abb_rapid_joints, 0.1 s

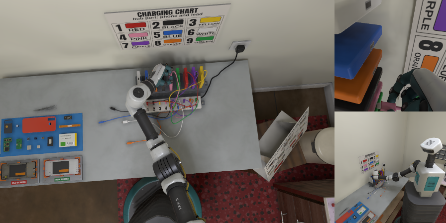R joints 41 13 45 -57 -73 21, 544 -530 1005, -45 -71 -54, 81 -58 8, 0, tips 16 36 105, 21 57 107, 6 45 62, -10 43 56, -22 42 51. Torso joints 430. Base. Camera 283 -297 2091, 14 -10 -99, -63 -78 -1
MoveAbsJ [41.3,13.4,45.3,-57.2,-72.9,21.2], vmax, fine, tool0;
g_MoveTo 0.0;
Set_thumb [16.3,36.1,104.9];
Set_index [20.9,56.6,107.3];
Set_middle [6.3,45.2,62.3];
Set_ring [-9.9,43.4,55.7];
Set_little [-21.9,41.6,50.7];
Set_torso [430.3];
Set_base [0.0,0.0,0.0];

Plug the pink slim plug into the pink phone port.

MoveAbsJ [41.3,13.4,45.0,-57.1,-72.9,21.5], vmax, fine, tool0;
g_MoveTo 0.6;
Set_thumb [19.8,50.8,96.6];
Set_index [22.2,40.7,97.4];
Set_middle [6.3,44.4,62.9];
Set_ring [-10.1,42.8,55.9];
Set_little [-21.5,41.6,50.7];
Set_base [0.2,0.2,0.0];
